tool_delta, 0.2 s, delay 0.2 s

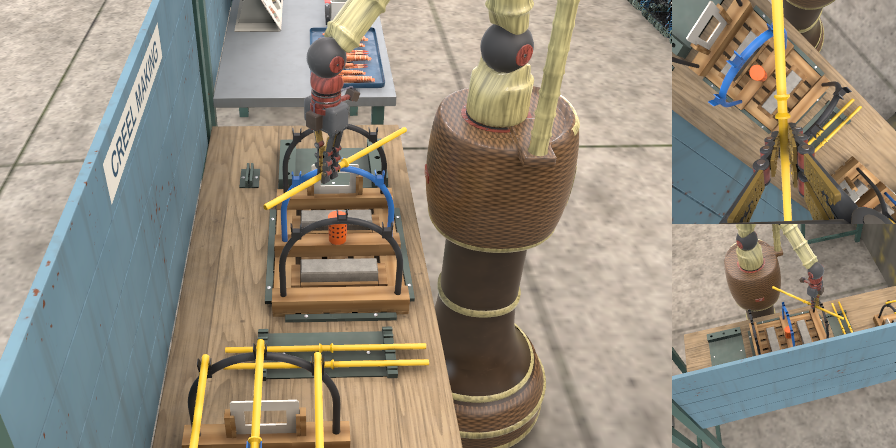R -15 947 1417, -1 100 -1, 72 0 -69, 12. Base. Camera 1324, 1 61 79, 100 -1 0

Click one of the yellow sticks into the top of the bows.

R556471488500501465488
